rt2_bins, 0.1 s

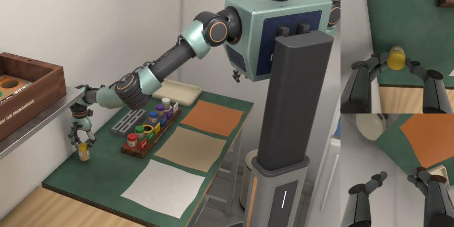R 486 -208 165, 33 4 -94, -11 99 0, 44, tips 0 -31 146, 12 30 146, -12 30 147. L 337 644 91, 0 0 -100, -75 -66 0, 32, tips 0 24 145, 12 -25 147, -12 -25 147. Base. Camera -1022 882 1106, 77 -35 -54, -41 -91 2

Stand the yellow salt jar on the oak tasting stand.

0 128 128 128 128 128 128 166 128 128 128 128 128 128 128 128 128 132 118 135 128 128 128 221 128 128 128 128 128 128 128 128 128 128 128 128
